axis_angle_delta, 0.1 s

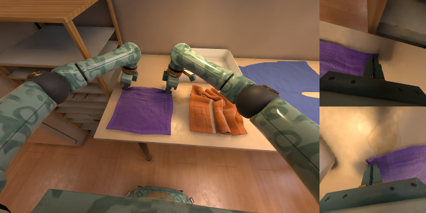R 628 2 16, 0 20 -98, -100 -2 0, 5. L 632 229 17, -1 33 -94, 100 4 0, 4. Base. Head 5 55. Camera 211 6 463, 57 5 -82, 9 -100 0

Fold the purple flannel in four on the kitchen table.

right position: -0.2 0.0 -0.4; rotation: -0.12 0.99 -0.09 0.3; gripper: 0.6
left position: -0.2 0.1 -0.4; rotation: -0.04 1.00 0.06 0.3; gripper: 0.5
base: 0.0 0.0 0.0
